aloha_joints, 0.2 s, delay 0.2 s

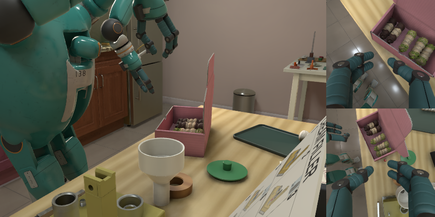R joints 77 69 -33 108 101 -93 80, 462 -183 322, 15 37 -92, 93 -38 0, 28, tips 0 -23 145, 12 22 146, -12 22 146. L joints 136 23 -114 122 -93 68 66, 366 37 162, 43 28 -86, 56 -83 1, 27, tips 0 23 145, 12 -21 147, -12 -22 146. Torso joints 472. Base. Camera 651 -939 403, -22 93 -30, 97 23 0
[2.367, 0.397, -1.988, 2.134, -1.621, 1.183, 1.144, 0.22, 0.000, 0.023, 0.145, 0.012, -0.021, 0.147, -0.012, -0.022, 0.146, 1.338, 1.196, -0.584, 1.881, 1.771, -1.617, 1.399, 0.22, 0.000, -0.023, 0.145, 0.012, 0.022, 0.146, -0.012, 0.022, 0.146, 0.472, 0.000, 0.000, 0.000]

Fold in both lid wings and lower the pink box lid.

[2.404, 0.644, -1.982, 2.152, -1.613, 1.115, 0.691, 0.22, 0.000, 0.023, 0.145, 0.012, -0.022, 0.147, -0.012, -0.022, 0.146, 1.250, 1.170, -0.617, 1.865, 1.688, -1.544, 1.340, 0.22, 0.000, -0.024, 0.145, 0.012, 0.022, 0.146, -0.012, 0.022, 0.146, 0.472, 0.000, 0.000, 0.000]
